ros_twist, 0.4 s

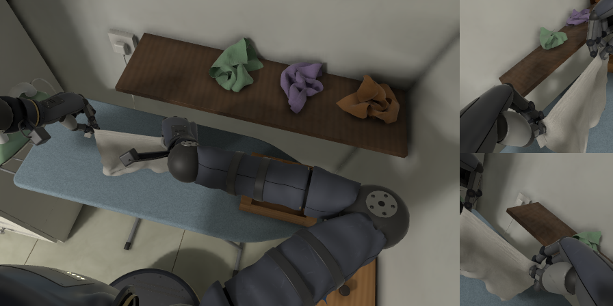R 459 -69 1166, 9 22 -97, 93 32 16, 0, tips 20 55 121, 23 63 126, 5 36 118, -10 43 56, -22 42 51. L 460 128 1167, 10 -22 -97, -93 33 -17, 0, tips 16 -40 125, 24 -49 125, 6 -43 123, -10 -43 56, -22 -42 51. Base. Camera 120 -253 1833, 47 5 -88, 22 -97 7

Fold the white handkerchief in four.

right_twist: {linear: {x: -0.081, y: 0.002, z: -0.043}, angular: {x: -0.08, y: 0.20, z: 0.16}}
right_gripper: {position: 0.000}
right_thumb: {thumb_x: 0.000, thumb_y: 0.000, thumb_z: 0.000}
right_index: {index_x: 0.000, index_y: 0.000, index_z: 0.000}
right_middle: {middle_x: 0.000, middle_y: 0.000, middle_z: 0.000}
right_ring: {ring_x: 0.000, ring_y: 0.000, ring_z: 0.000}
right_little: {little_x: 0.000, little_y: 0.000, little_z: 0.000}
left_twist: {linear: {x: -0.083, y: -0.004, z: -0.042}, angular: {x: 0.09, y: 0.20, z: -0.15}}
left_gripper: {position: 0.000}
left_thumb: {thumb_x: 0.000, thumb_y: 0.000, thumb_z: 0.000}
left_index: {index_x: 0.000, index_y: 0.000, index_z: 0.000}
left_middle: {middle_x: 0.000, middle_y: 0.000, middle_z: 0.000}
left_ring: {ring_x: 0.000, ring_y: 0.000, ring_z: 0.000}
left_little: {little_x: 0.000, little_y: 0.000, little_z: 0.000}
cmd_vel: {linear: {x: 0.000, y: 0.000}, angular: {z: 0.000}}
